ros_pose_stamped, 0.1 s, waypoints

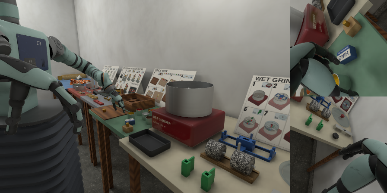R 310 -429 261, 0 0 -100, 100 0 0, 81, tips 13 -10 103, 18 89 104, 3 90 105. L 382 206 68, 15 14 -98, -71 71 0, 40, tips 13 -4 104, 13 -75 105, 5 -37 62. Base. Camera 445 -671 364, 10 97 -24, 99 -10 -2
right_pose: {position: {x: 0.3102, y: -0.4285, z: 0.2609}, orientation: {x: -0.707, y: -0.707, z: 0.000, w: 0.002}}
right_gripper: {position: 0.0806}
right_thumb: {thumb_x: 0.0126, thumb_y: -0.0103, thumb_z: 0.1033}
right_index: {index_x: 0.0178, index_y: 0.0890, index_z: 0.1043}
right_middle: {middle_x: 0.0034, middle_y: 0.0896, middle_z: 0.1053}
left_pose: {position: {x: 0.3824, y: 0.2058, z: 0.0682}, orientation: {x: -0.380, y: 0.919, z: 0.039, w: 0.097}}
left_gripper: {position: 0.0395}
left_thumb: {thumb_x: 0.0129, thumb_y: -0.0037, thumb_z: 0.1042}
left_index: {index_x: 0.0130, index_y: -0.0751, index_z: 0.1050}
left_middle: {middle_x: 0.0051, middle_y: -0.0366, middle_z: 0.0623}
base: {forward: 0.0000, left: 0.0000, turn_left: 0.000}

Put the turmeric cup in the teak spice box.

right_pose: {position: {x: 0.3099, y: -0.4282, z: 0.2611}, orientation: {x: -0.707, y: -0.707, z: 0.000, w: 0.001}}
left_pose: {position: {x: 0.3902, y: 0.2079, z: 0.0681}, orientation: {x: -0.423, y: 0.899, z: 0.049, w: 0.103}}
left_gripper: {position: 0.0393}
left_thumb: {thumb_x: 0.0130, thumb_y: -0.0035, thumb_z: 0.1041}
left_index: {index_x: 0.0129, index_y: -0.0752, index_z: 0.1050}
left_middle: {middle_x: 0.0052, middle_y: -0.0367, middle_z: 0.0623}
base: {forward: -0.0001, left: -0.0003, turn_left: -0.001}
